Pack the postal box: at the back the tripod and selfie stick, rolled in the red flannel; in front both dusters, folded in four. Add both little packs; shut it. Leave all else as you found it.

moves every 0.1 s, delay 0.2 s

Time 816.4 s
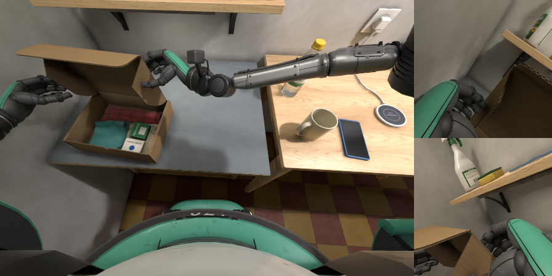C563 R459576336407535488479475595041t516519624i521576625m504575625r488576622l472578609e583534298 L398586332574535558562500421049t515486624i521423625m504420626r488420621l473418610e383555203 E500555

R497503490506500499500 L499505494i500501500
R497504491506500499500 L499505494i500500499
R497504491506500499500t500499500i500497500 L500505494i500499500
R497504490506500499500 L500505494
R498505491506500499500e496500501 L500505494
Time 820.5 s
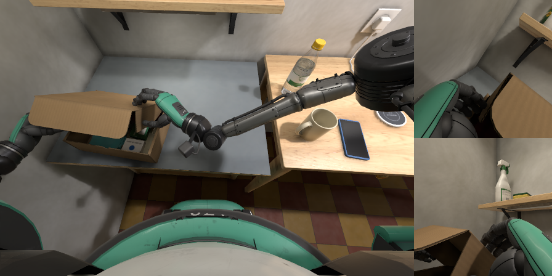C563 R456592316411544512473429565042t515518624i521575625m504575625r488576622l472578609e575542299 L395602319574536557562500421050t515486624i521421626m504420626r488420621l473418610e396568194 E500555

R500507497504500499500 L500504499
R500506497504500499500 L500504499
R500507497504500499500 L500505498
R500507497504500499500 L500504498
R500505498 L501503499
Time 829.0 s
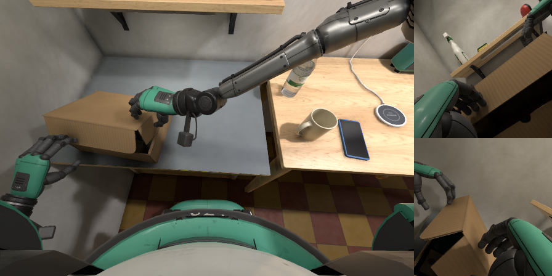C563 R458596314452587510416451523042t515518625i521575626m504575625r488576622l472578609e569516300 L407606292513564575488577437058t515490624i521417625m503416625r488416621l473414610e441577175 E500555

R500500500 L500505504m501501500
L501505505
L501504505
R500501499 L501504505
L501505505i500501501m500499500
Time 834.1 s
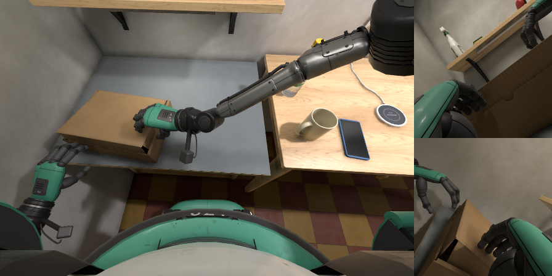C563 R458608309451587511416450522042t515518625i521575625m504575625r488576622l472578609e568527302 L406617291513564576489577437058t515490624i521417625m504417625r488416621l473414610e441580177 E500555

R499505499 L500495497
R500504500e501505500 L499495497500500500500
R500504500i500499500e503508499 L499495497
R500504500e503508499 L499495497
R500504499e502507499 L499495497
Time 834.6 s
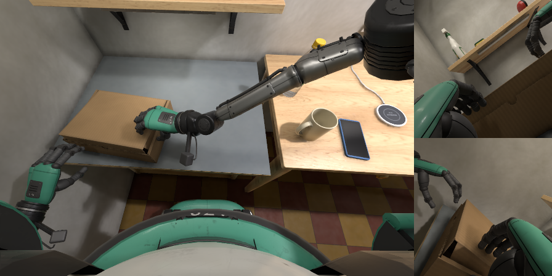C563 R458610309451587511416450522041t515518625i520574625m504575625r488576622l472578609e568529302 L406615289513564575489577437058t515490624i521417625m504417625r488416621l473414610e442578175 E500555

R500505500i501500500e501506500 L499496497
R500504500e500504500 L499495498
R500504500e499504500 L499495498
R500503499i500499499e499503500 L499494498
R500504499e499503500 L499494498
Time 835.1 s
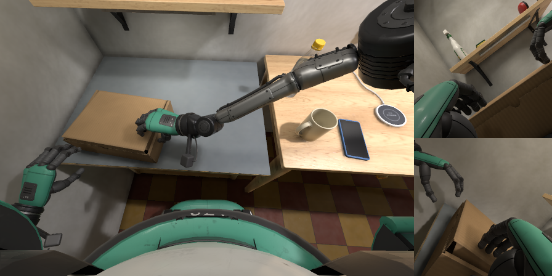C563 R458612308451587511416450522042t515518625i521575626m504575625r488576622l472578609e569532301 L406612288513564575489577437058t515490624i521417625m504417625r488416621l473414610e442577174 E500555

R500504499e499503500 L498494498
R499504500i500501500e499503500 L498494498
R499504500e499503500 L499495498
R500504500e499503500 L499495499
Re499502500 L499496499
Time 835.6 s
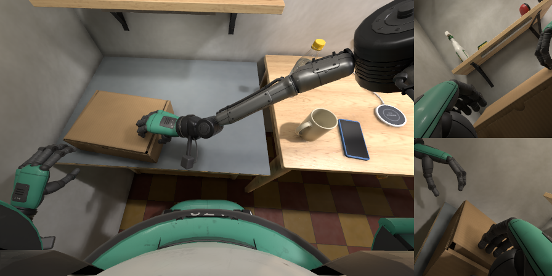C563 R457614308451587511416450522042t515518625i521575625m504576625r488576622l472578609e569534301 L405609286513564575489577437058t515490624i521417625m504417625r488416621l473414610e442575173 E500555

R500502500m501499500
hold
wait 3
R499502499
R499503499
R500503499499500499500m500498500
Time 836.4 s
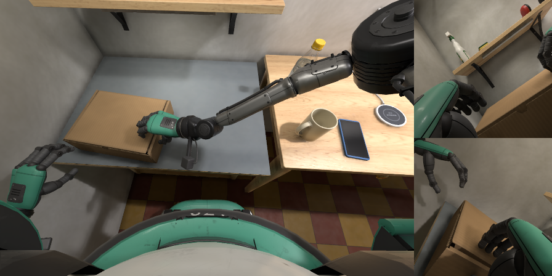C563 R457615308451587511416450522042t515518625i521575625m504576625r488576622l472578609e569535301 L405608286513564575489577437058t515490624i521417625m504417625r488416621l473414610e441574172 E500555

R500503500
R500504500
R500504500
R500503500
R500503500m499498500
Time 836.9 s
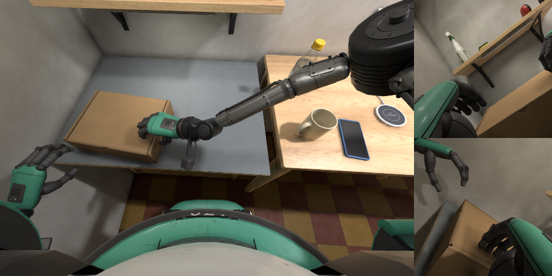C563 R457617308452587510416451523042t515518625i521575625m504576625r488576622l472578609e568536301 L405608286513564575489577437058t515490624i521417625m504417625r488416621l473414610e442574172 E500555

R500504500
R500504500m499497500
R500505500
R500506500499501499500
R500500501500500500500
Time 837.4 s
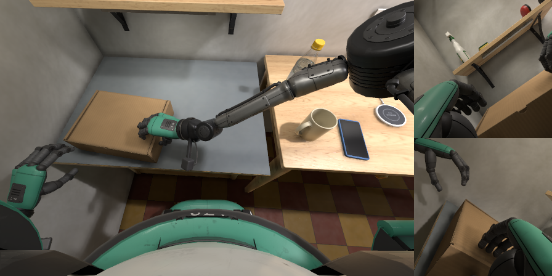C563 R457617308451587511416450522043t515518625i521575625m504577625r488576622l472578609e568537301 L405608286513564575489577437058t515490624i521417625m504417625r488416621l473414610e441574173 E500555

R500500501499500499500m500496501
R499500501499500499500
hold
hold
Rm501498500
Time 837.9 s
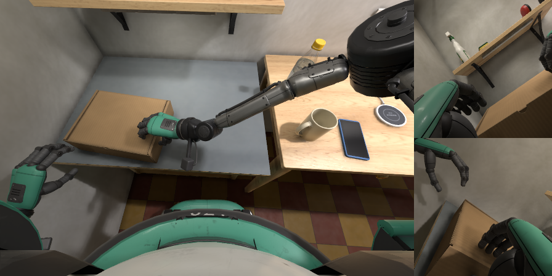C563 R457617308451587511416450523042t515518625i521575625m504575626r488576622l472578609e568536301 L405608286513564575489577437058t515490624i521417625m504417625r488416621l473414610e442574172 E500555

R501501501499500499500
R501499502
R502497502
R502496504499501499500
R503496506m499501500
R503498508500500499500
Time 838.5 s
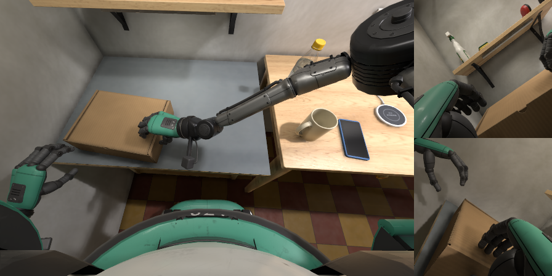C563 R458616309452587510416451523041t515518625i521575625m505573626r488576622l472578609e569535301 L405608286513564575489577437058t515490624i521417625m504417625r488416621l473414610e442574172 E500555

R503499509m500502500
R503499511
R503500513
R503500516
R503500518
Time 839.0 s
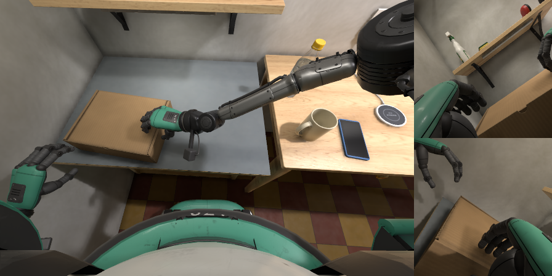C563 R460615314453588510416452524042t515518625i521575625m504575626r488576622l472578609e570535301 L405608286513564575489577437058t515490624i521417625m504417625r488416621l473414610e442574172 E500555

R503500520
R504500522
R504500524
R504500525
R504500528
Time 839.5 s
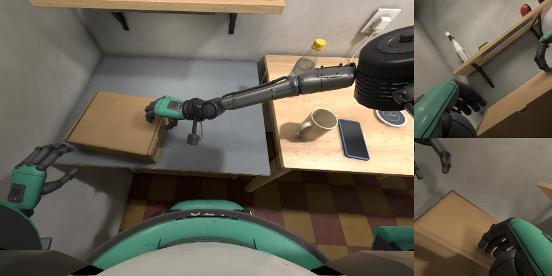C563 R461615324453588510415452524042t515518625i521575625m504575626r488576622l472578609e575542299 L405608286513564575489577437058t515490624i521417625m504417625r488416621l473414610e442574172 E500555

R505501527
R504501517
hold
hold
hold
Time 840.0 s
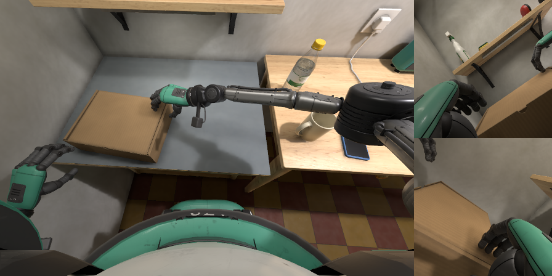C563 R463615336453588510415452524042t515518625i521575625m504575626r488576622l472578609e578560292 L405608286513564575489577437058t515490624i521417625m504417625r488416621l473414610e441574172 E500555

hold
hold
R498500500
R495500500
R494500499
R494499499
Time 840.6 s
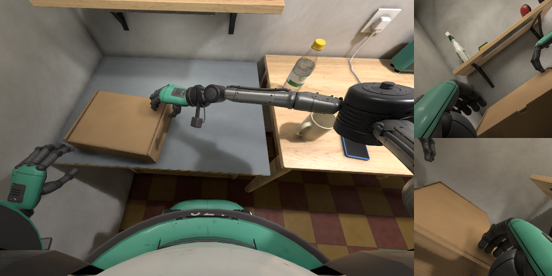C563 R462615336453588510416452524042t515518625i521575625m504575626r488576622l472578609e578560292 L405608286513564575489577437058t515490624i521417625m504417625r488416621l473414610e441574172 E500555

R495499500
R495499500
R494500500
R493500500t501503500
R493500499501500501500
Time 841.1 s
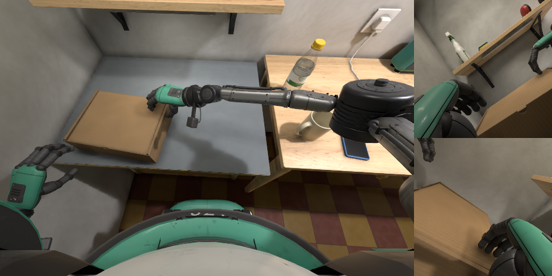C563 R459615335453588510416452524044t514516625i521575625m504575626r488576622l472578609e576559293 L405608286513564575489577437058t515490624i521417625m504417625r488416621l473414610e441574172 E500555

R494500499t501504500
R494500499t501504499
R494499500t501504499
R494499500t501504499
R494500500
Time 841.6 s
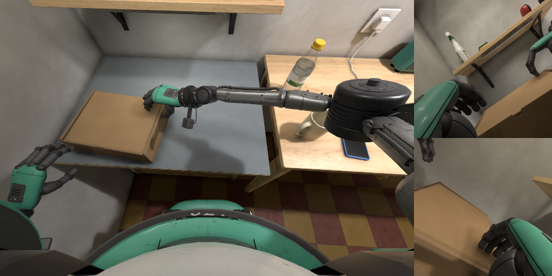C563 R456615335452587511416451523043t515517624i521575625m504575626r488576622l472578609e573559294 L405608286513564575489577437058t515490624i521417625m504417625r488416621l473414610e441574172 E500555

R494500500t501504500
R494500500e494496503
R494499499
R494500499
R495500500
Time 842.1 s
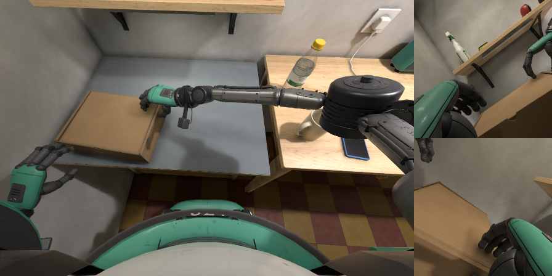C563 R453615335452587511416451523041t515519624i521575625m504575626r488576622l472578609e570559295 L405608286513564575489577437058t515490624i521417625m504417625r488416621l473414610e441574172 E500555

R494500500t501502500
R494499500
R494500500
hold
Rt501501500
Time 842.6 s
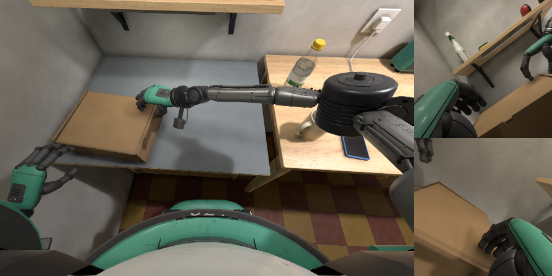C563 R450615335452587511416451523041t515519624i521575625m504575626r488576622l472578609e567558296 L405608286513564575489577437058t515490624i521417625m504417625r488416621l473414610e441574172 E500555

hold
hold
R502496499t501498500i500503501m500503500r500503500l500503500 L500498499t500503500i500497500m500497500r500497500l500497500
R504493499t500491500i500509501m500509500r500509500l500507500 L499497497t500509500i500491500m500491500r500491500l500495499
R506492499t500483500i500514501m500514500r500513500l501510500 L499496496t500514500i500487500m500486500r500486500l500491497
R507492500500500501500t499481500i500517500m500517500r500516500l501512499 L499496497t500516500i500485500m500483500r500483500l500489496
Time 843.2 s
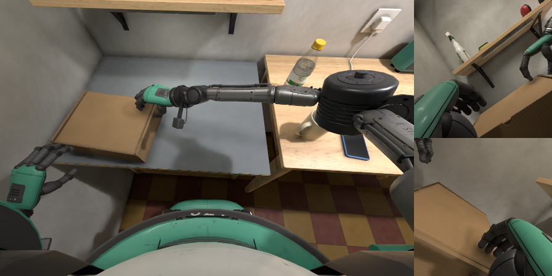C563 R450614335452587511416451523044t516518624i521577625m504577626r488577622l472579609e567557296 L405608286513564575489577437061t515491624i521415625m504416625r488414621l472412609e442574172 E500555

R508492499t500481500i500517500m500518500r500515499l500513497 L500496497t500515499i500489500m500485500r500485500l500491496
R509492499t500483498i500516498m500518499r500518499l500512495 L500496497r500491500l499491495
R508492498500500499500i500510498l499509496 L499495497i500495499
R510493499500501498500r500508500l499507496 L499495497501500500500
R511493499500501498500l499506497 L499495496
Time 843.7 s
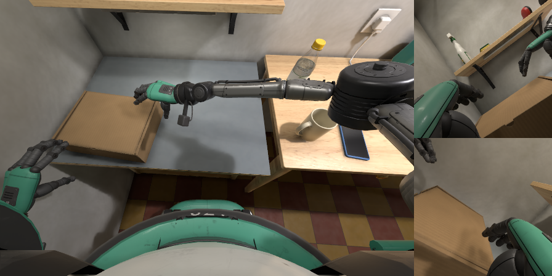C563 R454610335451587511416450523096t515491624i521602625m504603626r488602622l473597606e572553297 L404606284513564575489577437096t515512623i521397625m504394626r487393621l472399604e442573171 E500555

R512493498499501497500l499504498 L499494496501500500500
R514493498499502497500i500503499 L499494497501500500500e499495496
R515493499500502497500 L499494497501500500500e496494496
R516494499500501497500 L499494497501500500500e498495497
R517494498499501497500 L499493496501500500500e500496498
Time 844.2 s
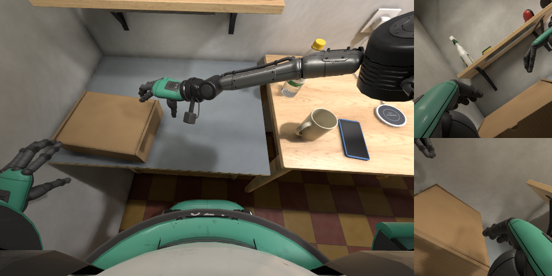C563 R461607334456589512415454526096t515488623i521603625m504607625r488607622l472604602e574537300 L403603282513563576489578438096t515512623i521396625m504394625r487393621l472399604e443571170 E500555

R518494498499502497500 L499493496501500500500e500495497
R519494498 L499493496501500500500e498494496
R520494498500501498500 L498492497501500500500e498495497
R521495498500502497500 L498492497501500499500e500497498
R522494498499502497500 L499492497501500499500e502497498
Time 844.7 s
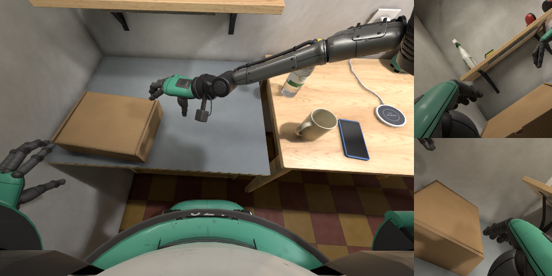C563 R471604333460591513414458529096t515488623i521605625m504607625r488607622l472604602e578526299 L403599280513562578489579439096t515512623i521396625m504394625r487393621l472399604e442568168 E500555

R521496498499501497500 L499493496501500500500e502497498
R514497499 L499495498
R505499499500500499500
hold
hold
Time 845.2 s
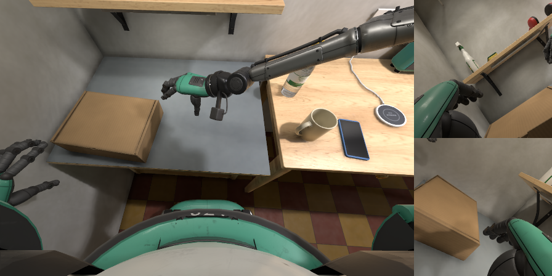C563 R481602332464592513413462531096t515488623i521605625m504607625r488607622l472604602e584519297 L402596279514561578489580440096t515512623i521396625m504394625r487393621l472399604e442567167 E500555

hold
hold
hold
hold
hold
hold
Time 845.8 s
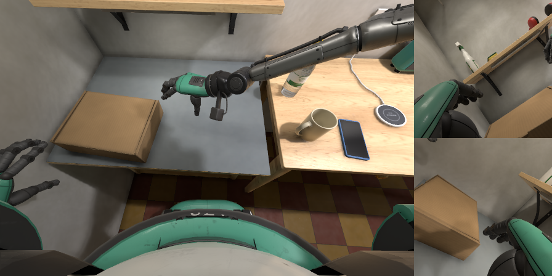C563 R481602332464592513413462531096t515488623i521605625m504607625r488607622l472604602e584518296 L402596279514561578489580440096t515512623i521396625m504394625r487393621l472398604e442567167 E500555

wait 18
Ll500498499
hold
hold
hold
hold
hold
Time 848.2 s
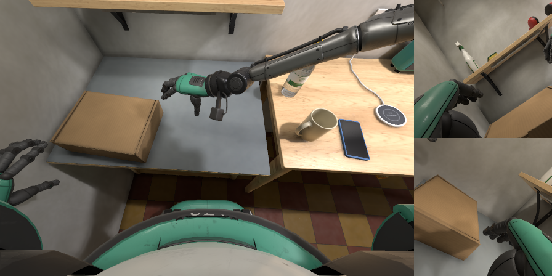C563 R481602332464592513413462531096t515488623i521605625m504607625r488607622l472604602e584518296 L402596279514561578489580440096t515512623i521396625m504394625r487393621l472396602e442567167 E500555

hold
hold
hold
hold
hold
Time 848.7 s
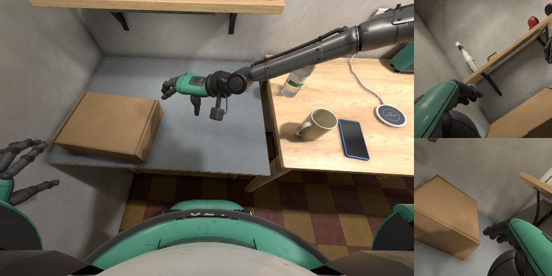C563 R481602332464592513413462531096t515488623i521605625m504607625r488607622l472604602e584518296 L402596279514561578489580440096t515512623i521396625m504394625r487393621l472396602e442567167 E500555

hold
hold
hold
hold
hold
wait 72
done
